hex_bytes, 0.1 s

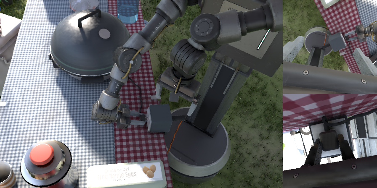R 80 1052 650, 93 35 10, -10 -1 99, 35. L 158 677 487, 0 100 0, -83 0 56, 110. Camera 1106, 6 79 60, 100 -7 0

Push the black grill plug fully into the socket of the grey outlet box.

7FB7FE816801800800C61801801800800800801000
